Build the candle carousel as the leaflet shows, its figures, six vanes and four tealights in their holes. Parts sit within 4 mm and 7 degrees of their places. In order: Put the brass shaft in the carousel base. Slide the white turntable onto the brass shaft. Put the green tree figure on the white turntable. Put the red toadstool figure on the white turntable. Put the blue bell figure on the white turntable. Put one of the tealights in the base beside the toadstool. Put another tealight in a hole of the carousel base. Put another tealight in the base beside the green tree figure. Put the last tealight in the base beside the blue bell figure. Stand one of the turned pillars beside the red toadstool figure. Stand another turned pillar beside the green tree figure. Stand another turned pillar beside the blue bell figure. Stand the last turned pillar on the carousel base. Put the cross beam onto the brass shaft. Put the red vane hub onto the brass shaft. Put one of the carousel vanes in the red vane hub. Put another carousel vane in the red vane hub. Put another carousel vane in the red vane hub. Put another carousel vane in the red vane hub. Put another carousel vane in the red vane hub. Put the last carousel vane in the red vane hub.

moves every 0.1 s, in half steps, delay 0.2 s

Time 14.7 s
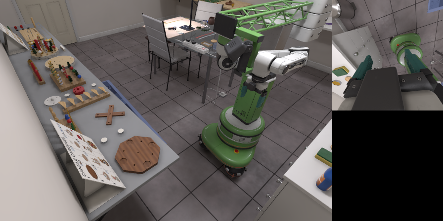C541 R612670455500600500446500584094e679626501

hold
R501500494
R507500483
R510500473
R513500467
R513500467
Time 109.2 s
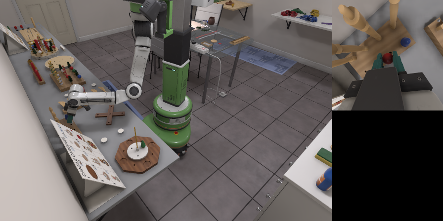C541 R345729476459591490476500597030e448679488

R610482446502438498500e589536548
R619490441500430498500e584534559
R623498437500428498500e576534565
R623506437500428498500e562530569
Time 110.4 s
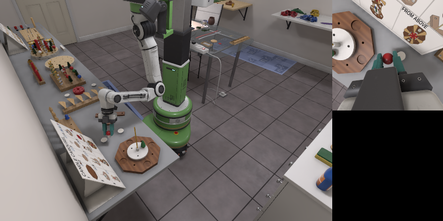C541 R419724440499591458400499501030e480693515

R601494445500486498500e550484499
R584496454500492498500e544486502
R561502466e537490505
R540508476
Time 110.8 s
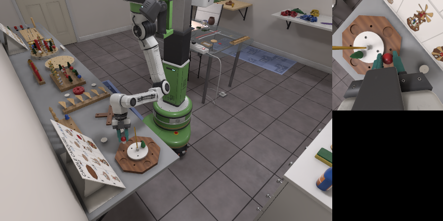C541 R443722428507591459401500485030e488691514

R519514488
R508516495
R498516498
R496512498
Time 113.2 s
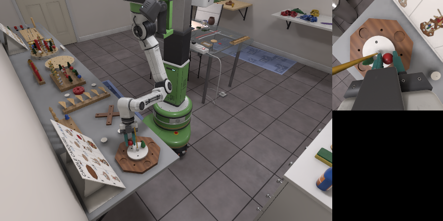C541 R451726424506591458401500484030e492690516

R498516500
R496514498
R496512498
R496510498
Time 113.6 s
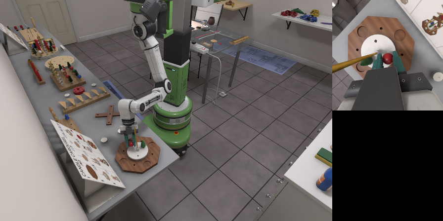C541 R451728424506591458401500484030e491691517

hold
R498504500
hold
R498504498502500500500
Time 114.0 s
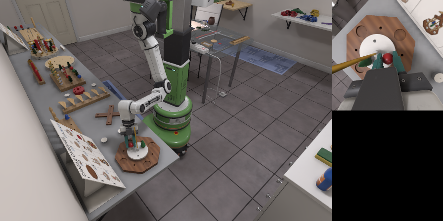C541 R451730424506591458401500484030e491691517

hold
hold
R496504498500500500511
hold
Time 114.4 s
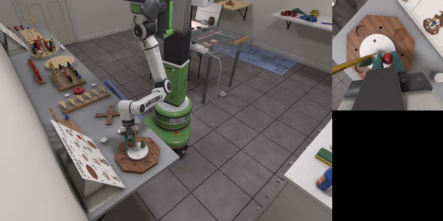C541 R451730424506591459401500484030e491691517

hold
hold
R498502500
hold
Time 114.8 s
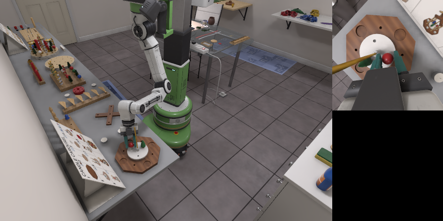C541 R451730424506591459401500484040e491691517

hold
R496498500
R496488504
R495476511
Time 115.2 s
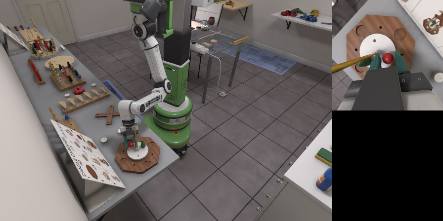C541 R451730424506591459401500484041e491691517

R493468517
R484464522500504500500
R472464527500508500505e515496507
R453468534500516500500e512496505
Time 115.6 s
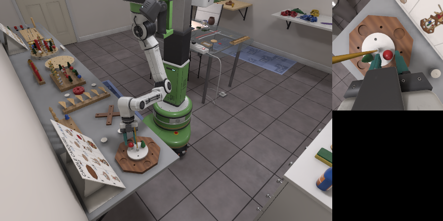C541 R451725427506591459401500484041e491691518

R436476542500524500500e509500505
R414486550500536500500
R396490554500544500500
R387494557502552500500
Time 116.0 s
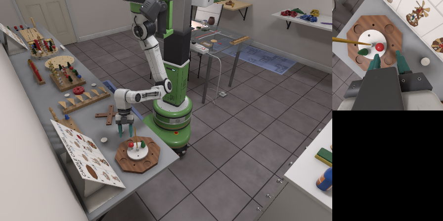C541 R442717434501591458400499496046e492691518

R381496561502556500500
R383500559500558500500
R381502559500558500500
R381504559500556500500
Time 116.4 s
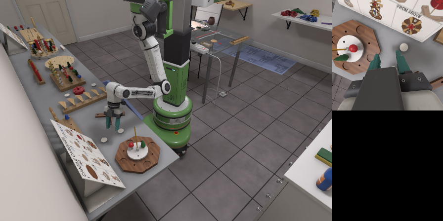C541 R423715445488591460404499526046e489691515

R381504561500554502500
R383504561500550502500
R383506559500546502500
R383508559500542500500
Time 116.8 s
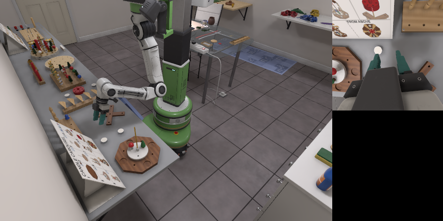C541 R395715460472591470426499567046e481691509

R385510559498540500500
R385512559498536502500e448482463
R385512559500534502500
R391514556500532502500
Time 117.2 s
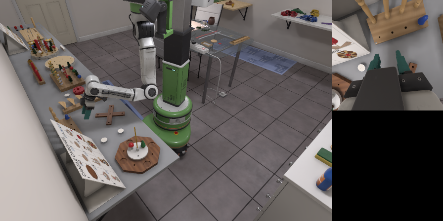C541 R371716473464591480451500587046e468689500

R398516551500530502500
R413518540500524502500
R430522528500518502500
R453522516500512500500
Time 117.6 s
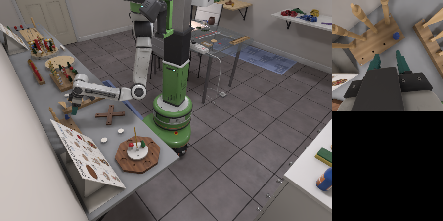C541 R351718485460591488471499596046e451683493

R470520507500506500500
R484516499
R492512497
R496508496
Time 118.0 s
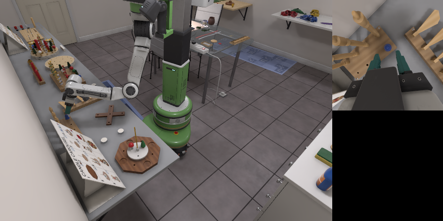C541 R338721491458591493483499599046e442680491

hold
hold
hold
hold
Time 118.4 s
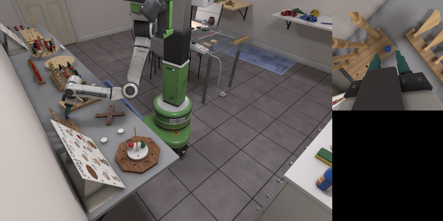C541 R338722491458591493483499599046e442680492

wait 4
R496506500
hold
hold
R496506498
hold
R496506498
R494510499
R490518497
R486530495500500498500
R482542496e504502500
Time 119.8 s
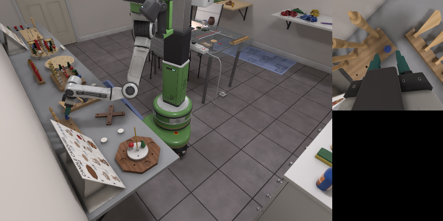C541 R337723491458591493483499599046e442681492

R477550494
R475554494
R478548496
R482538496500500500460
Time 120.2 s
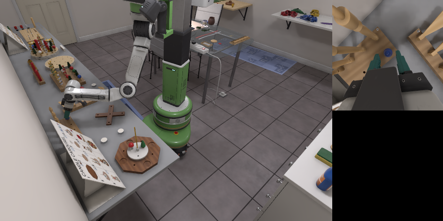C541 R334732490459591493483500599046e439680492

R488524497500500500460
R492516499500500500460
hold
hold
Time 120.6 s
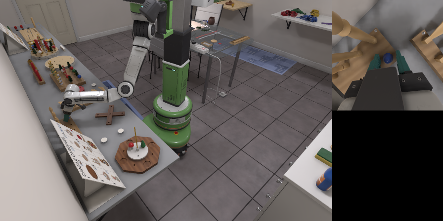C541 R331738490459591493483499599046e436680493

R496504498500500500462
hold
hold
hold
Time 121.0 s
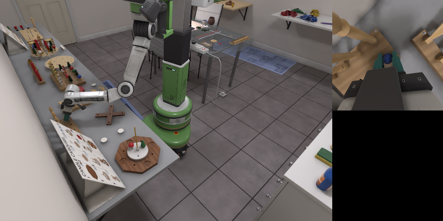C541 R331738489459591493483499599026e436680494

hold
R496502498
R498498498
R502490496
R507482493
R525472484500502498500
R542466474500506498500
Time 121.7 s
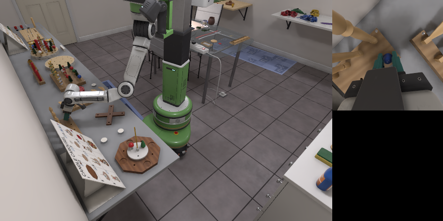C541 R331736489458591493483499599026e436680493

R563464460500512498500e583508484
R579462447500516498500e595504481
R591460438502524498500e603500481
R596462431502530498500e603494481
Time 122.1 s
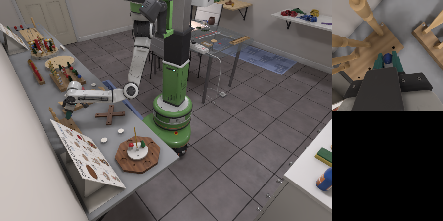C541 R341728484459591495487500599026e445681491

R600466425502532498500e598486479
R599468423502532498500e594478477
R597470421500534498500e588472476
R597472419500536498500
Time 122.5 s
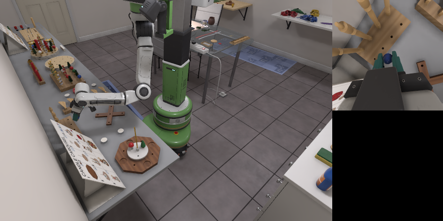C541 R361719470459591503507500600026e463679486

R597474417502536500500
R599476417502536500500
R599480417500534498500
R599484417500534498500
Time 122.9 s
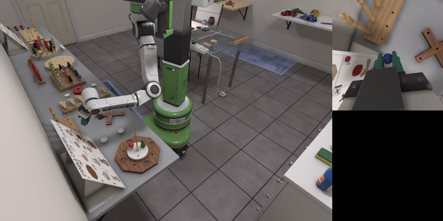C541 R382712453461591513532500595026e476672480

R599488417500536498500e550452473
R603492416500536500500e544450474
R605498420500534500500e538452478
R606506424500532500500e532456481
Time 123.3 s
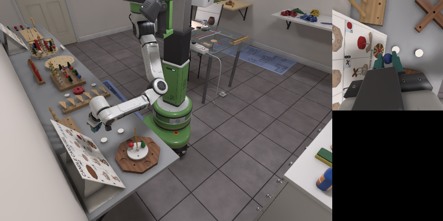C541 R404708436466591523555499584026e485663474

R608514432500526498500e531462485
R611522440500520498500e529468491
R612534452500514498500e530478499
R609546466498510498500e533490505
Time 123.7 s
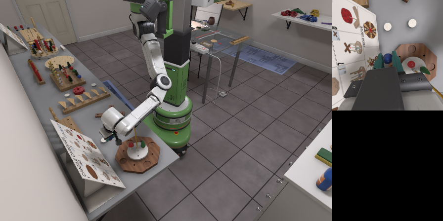C541 R424708422471591530571499570026e489654469

R599556483e535502515
R582558495e532508517
R556554503
R537546507
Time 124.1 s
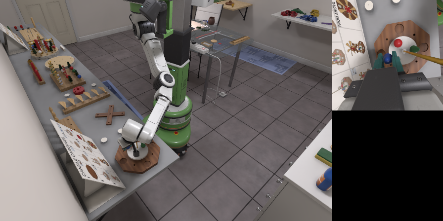C541 R451717413475591532577499563026e494651469

R519536506
R506526503
R498516500
R496510498
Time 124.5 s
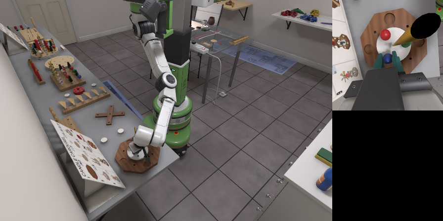C541 R460726414475591532577499563026e496654471

hold
R498504500
hold
hold
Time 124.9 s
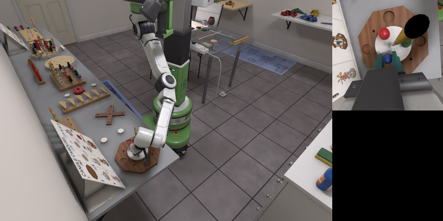C541 R460728414475591532577499563026e495654471

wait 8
R498506500
R498510500502500502500
R498514500
R498516500
R498518500500502500500
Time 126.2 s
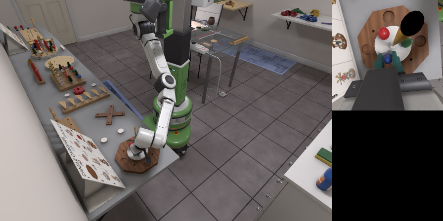C541 R460729414474591533577499563026e495655471

R496516500
R496514500500504500500
R496512500
R496510500500504500500
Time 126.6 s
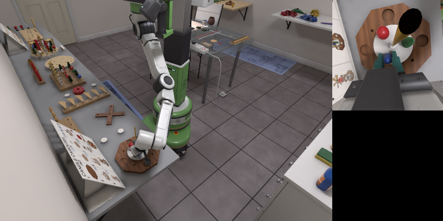C541 R460732414474591533578499562026e493655471

hold
hold
hold
R498504498500500500513
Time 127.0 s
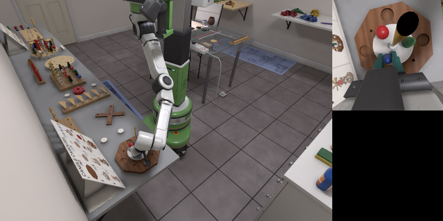C541 R460733414475591534580499561026e491655470

hold
hold
R498502500
hold
